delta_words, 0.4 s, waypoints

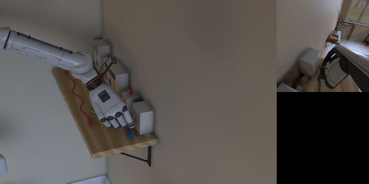R -22 1018 1434, 43 89 15, 40 -3 -92, 0, tips 26 51 154, 26 80 156, 9 64 89, -15 61 79, -32 59 72. Base. Camera 1050, 1 52 85, 100 -1 0

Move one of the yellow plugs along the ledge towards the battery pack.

R left 4 near 2 tipaway 0 open 1t502515493i502486492m500500500r501500500l501500500 B500500500
